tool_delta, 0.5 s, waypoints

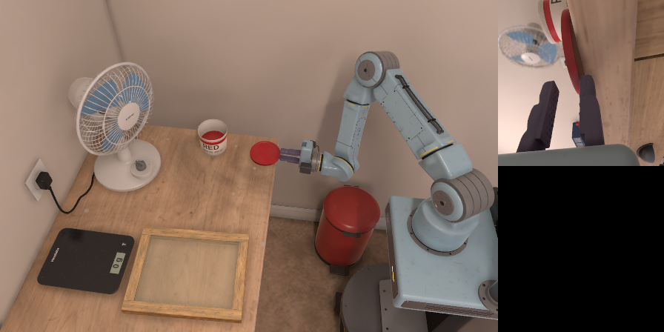R 118 1061 888, -98 0 19, 0 100 1, 23. Base. Camera 1945, 0 78 63, 100 0 0

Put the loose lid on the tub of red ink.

R500500500500500500477 B500500500
